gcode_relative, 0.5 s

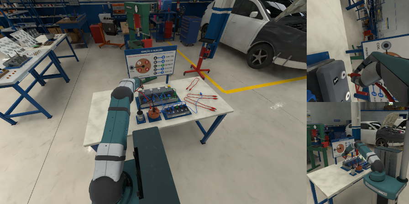R -159 -773 968, -51 -24 -83, 35 -94 6, 3, tips 14 34 124, 16 58 125, 6 45 63. Base. Head -103 45. Camera -78 93 1628, -16 -69 -71, -98 22 0

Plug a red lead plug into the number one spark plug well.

G91 G1 X-0.7 Y-0.5 Z-0.2 A0.1 B0.3 C0.3 S0.0
